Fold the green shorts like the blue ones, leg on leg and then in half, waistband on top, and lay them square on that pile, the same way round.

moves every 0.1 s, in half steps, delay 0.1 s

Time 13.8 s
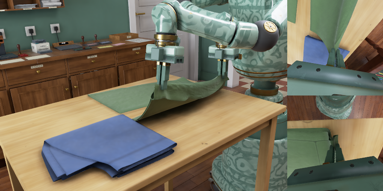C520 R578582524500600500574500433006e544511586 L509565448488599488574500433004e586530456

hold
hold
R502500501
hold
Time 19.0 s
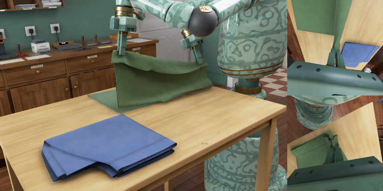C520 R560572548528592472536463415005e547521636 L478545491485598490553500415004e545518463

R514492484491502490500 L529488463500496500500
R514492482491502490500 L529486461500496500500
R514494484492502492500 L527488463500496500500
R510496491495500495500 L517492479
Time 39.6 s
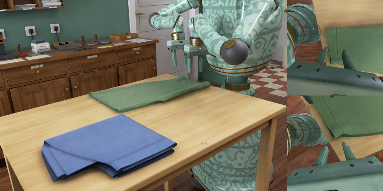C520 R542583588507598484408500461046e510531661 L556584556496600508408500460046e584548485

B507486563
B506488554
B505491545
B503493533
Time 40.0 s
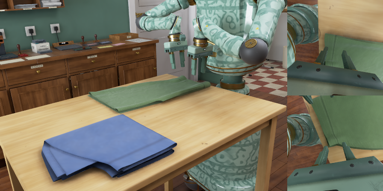C520 R539583578510598486417500444046e495531646 L559584549495600507418500443046e597548485

B502495522
B501498512
hold
hold
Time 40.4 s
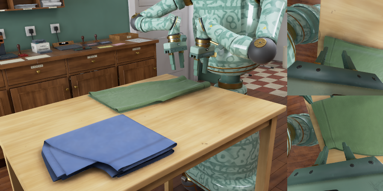C520 R539583576510598486420500440046e492531642 L560584548495600507420500440046e601548485

hold
hold
R501518504 L503516503500502500500
R504536507500502500500 L506534507
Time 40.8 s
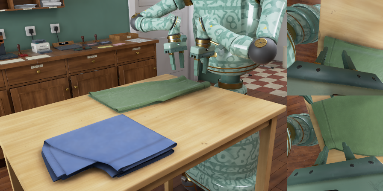C520 R539585576510598486420500440046e492531643 L560585548495600507420500440046e601549486

R505544509 L507544510500504500500
R503542510500502500500 L507542510
R502536508500502500500 L506534507
R503528503 L505526503
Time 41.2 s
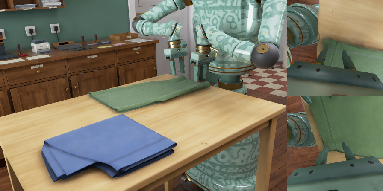C520 R539593578510598486419500441046e495535645 L561593550495600507419500442046e606554489

R503526503 L502522501e518516512
R502524501 L502522501
R501514502
R501504502 L500504500
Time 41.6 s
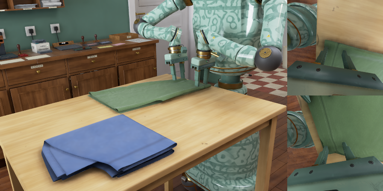C520 R540598578510598486419500442046e496537646 L562598550495600507419500442046e609557491

L500500500
hold
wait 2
R499500498
hold
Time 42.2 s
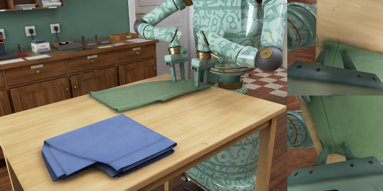C520 R540598578510598486419500442046e496537646 L562598550495600507419500441046e609557491

R499498498
hold
hold
hold
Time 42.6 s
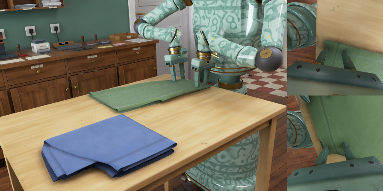C520 R540598578510598486419500442046e496537646 L562598550495600507419500441046e609557491

hold
R502502499
R502504499 L500502500
R500504500 L501506502
R500504500 L501506502
R502504499 L501506502
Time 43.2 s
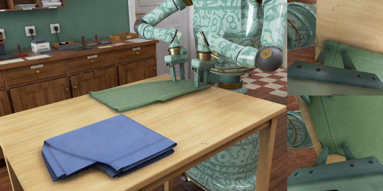C520 R540599578510598486419500442046e496538646 L561599550495600507419500441046e610557491

R502506499 L500504500
R500506500 L500504500
R500504500 L500504500
L500506500
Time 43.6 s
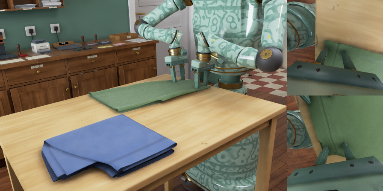C520 R540600578510598486419500442046e496538646 L561599550495600507419500441046e610557491

hold
R499504498
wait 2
R500504500
hold
L501504502
hold
R499504498500500500496 L500504500500500500496
hold
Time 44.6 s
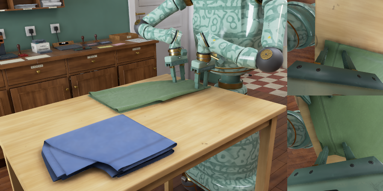C520 R540600578511599486419501441042e496538646 L561600550494600507419499441042e610558492

R497504497498500501495 L498504499501502498496
R495504497 L498504499
R495506497499502502496 L497504497500500500495
R495506495 L495504497
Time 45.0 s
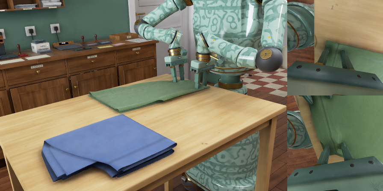C520 R540600577511598486419500441034e496538646 L561600550495600507419500442033e610557491

R495504495500500500496 L497504497500500500496
R493504496 L495504497
R493504496500500500495 L495506497501500498496
R493506496 L495504497
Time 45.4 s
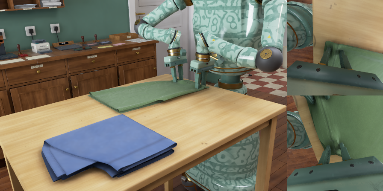C520 R539600577511598486419501442026e496538646 L560600549494600507419499442026e609557491

R495506495499500502496 L497504497500500500495
R493504496 L495506495
R493504498500500500495 L496504495500500500496
R493506498500500500500 L495504495
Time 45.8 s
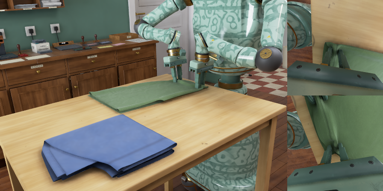C520 R538600576511598486419500442018e496538645 L559600549495600507418500442019e609557491

R493506496501500502491 L495506495500500500491
R493506496501500502491 L494504493500500500491
R490506494500500500495 L493506491500498500494
R493506496500500500495 L494506493500498500494
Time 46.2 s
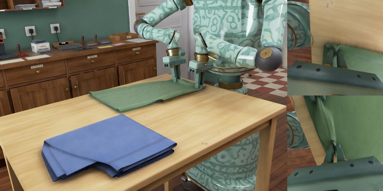C520 R537599575511598486419501441010e496537645 L558600548495600508419500442011e609557491

R496506499501500502495 L497504497498500499495
R496506501 L499504496498500499495
L499506496500500500495
L499506496500500500500
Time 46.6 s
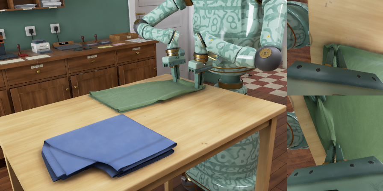C520 R537599575510599486419500441006e496537644 L558599548495600507419500442010e609556491

hold
hold
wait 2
R494494500498502501500 L496492495
R489482499 L493482491
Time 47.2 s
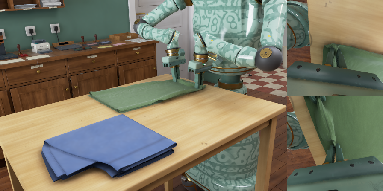C520 R536599575510598486419500442005e495537645 L558599548495600508419500442010e608556490

R486476496501502502490 L489476489498500501500
R487476491 L487476491
R487478491500500500500 L485478490
R487480489 L487480489
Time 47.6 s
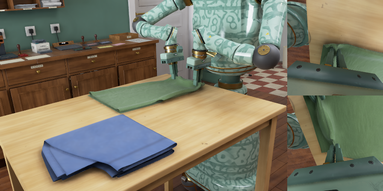C520 R533594573510598486418500442005e494534644 L555594545495600507419500442010e605553488

R485478490 L485478490
R487478489 L487478489
R487478491 L487478489
R487480491 L487480491
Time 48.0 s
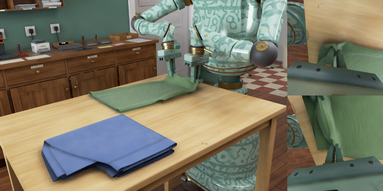C520 R530589571510598485418500442005e492532643 L552589543495600507419500442010e602550486

R492488494 L492488494
L498496499
hold
hold
hold
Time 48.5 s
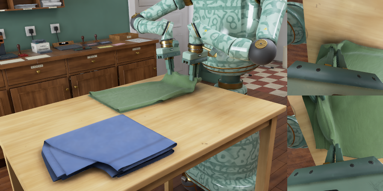C520 R529588570510598485418500442005e492531642 L551588543495600507419500442010e601549486

hold
L501502498
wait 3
R505508505502500501500 L508508506
R513518509505500503500 L514518513502498501500
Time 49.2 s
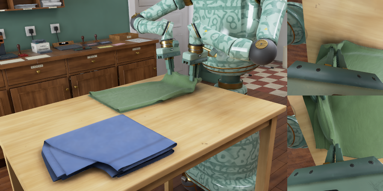C520 R530589570510599486419500442005e492531642 L551589543495600507419500442010e601549486

R518522512505500505500 L519522516e528526513
R518522514505500505500 L518522514505500503500
R518520512505500505500 L516522514505500503500
R518522512507500504500 L516524514505500503500
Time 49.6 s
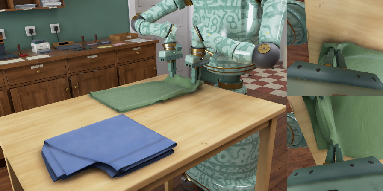C520 R533593573507599490419500442005e493533640 L555593545493599509419500441010e607554489

R516518512508500506500 L518522512507500504500
R518514512508500506519e499500473 L515520510508500508500
R518506512506500507500e495494474 L510512507506500507500
R516500514504500505535e495492481
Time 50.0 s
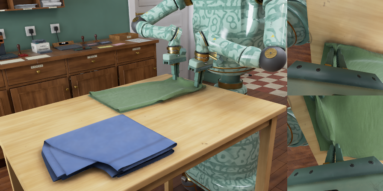C520 R537597575503600495419500442024e493534635 L558598548489598514419500441010e614557490

R517498516500500506500e496490487
R517496516500500506524e496490487
R518496514500500506500e495486481
R518500514500500506500e493484475
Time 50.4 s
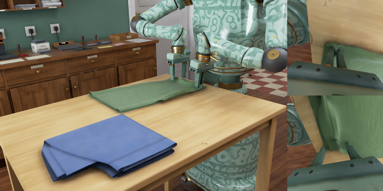C520 R540596578499600496419496442073e492532632 L558598548489598515419500442010e614557490

R510510507500500506500e492478471
R503518503499500504500e492478471
R501514502499500502500e495484483
R501506502e496494495
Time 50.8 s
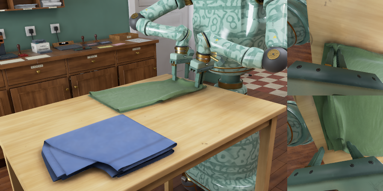C520 R542599580495600495419493442073e490528627 L558598548489598515419500442010e614557490

hold
hold
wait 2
R500502500
R500504500
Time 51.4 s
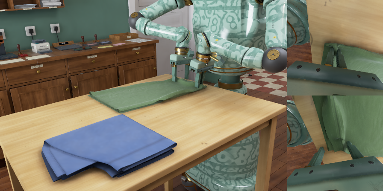C520 R542599580495600495419493442073e490527627 L558598548489598515419500442010e614557490

R500506500
R500506500
R500504500
R502504499
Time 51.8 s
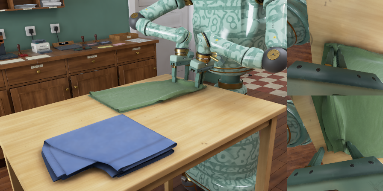C520 R542600580495600495419493442073e491528627 L558598548489598515419500442010e614557490

R502504499
hold
R500504500
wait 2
R500504500498500501496
R499504498
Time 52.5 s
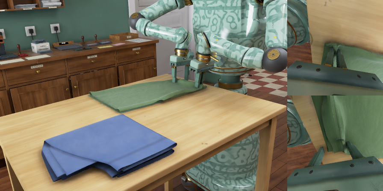C520 R542601580495600495419493442068e491528627 L558598548489598515419500442010e614557490

R497504497499502502495
R495504495
R495504495498500501496
R492504494496500501500
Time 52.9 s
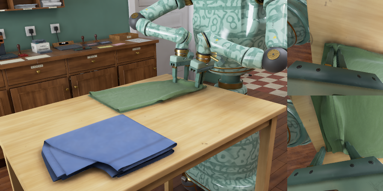C520 R542601579495600495419494442061e491528627 L558598548489598515419500442010e614557490

R492504494497500503495
hold
R492504494499500502495
R490504493
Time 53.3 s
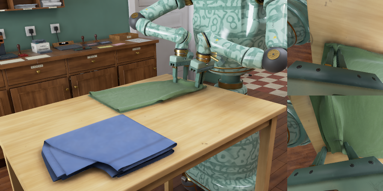C520 R541601579495600495419493442052e491528627 L558598548489598515419500442010e614557490

R490504494497500503496
R490504494
R493504496497500503495
R490504494
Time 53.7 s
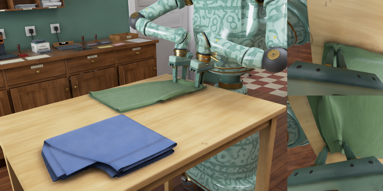C520 R540601578494600494419492442044e490528627 L558598548489598515419500442010e614557490

R492504494
hold
hold
R500500500500500500500
hold
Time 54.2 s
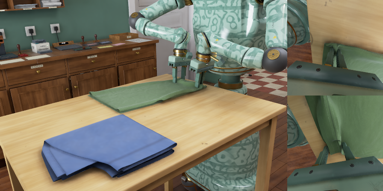C520 R540601578494600494419492442044e490528627 L558598548489598515419500442010e614557490

hold
hold
hold
hold
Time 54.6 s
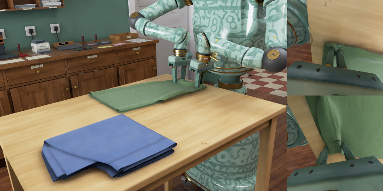C520 R540601578494600494419492442044e490528627 L558598548489598515419500442010e614557490

R500502500
hold
R500504500
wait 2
R500504500500500500495
R498504499
R498504499498500501496
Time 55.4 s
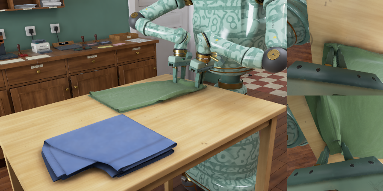C520 R539601578494600494419492442039e490528627 L558598548489598515419500442010e614557490

R495504497499500502500
R495504497499500502496
R495504497499500502500
R495504497497500503495
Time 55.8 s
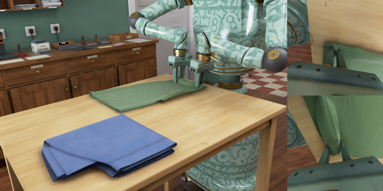C520 R539601577493599493419490442031e490527627 L558598548489598515419500442010e614557490

R495504495
R495504497499500502496
R493504496497500505500
R493504496497500505496
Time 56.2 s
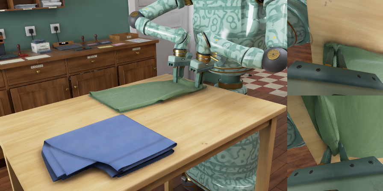C520 R538601576490599491419486442019e490525624 L558598548489598515419500442010e614557490

R493504496495500505500
R495504497495500505490
R492504494497500505490
R493502496501500502495
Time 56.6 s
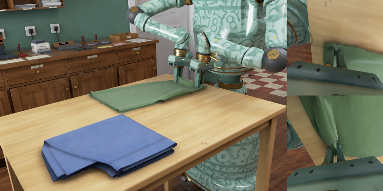C520 R537601576487598489420483443011e489519619 L558598548489598515419500442010e614557490

R493502496500502500495
hold
R498504501
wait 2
R496490499501498496500e493482506 L498492499
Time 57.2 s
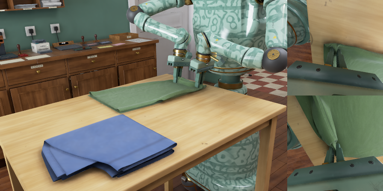C520 R536601575487598488420483443008e489519619 L558598548489598515419500442010e614557490

R493478496499498490500e488472518 L495484495498500499500
R487470491499498488500 L489476491497500497500
R484470488499498488500 L485474490497500497500
R482468486499500490500 L480472487497500497500
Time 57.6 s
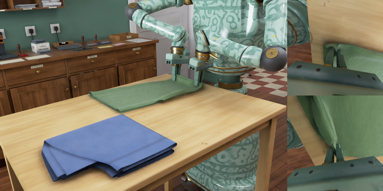C520 R534595573495599487420488442008e486513624 L556594546491599513419500442010e610555488

R480470487499500490500 L479472485495500497500
R479470485498500492500 L479472485
R477472484500500492500 L479474485
R477474484500500494500 L479474483499500498500
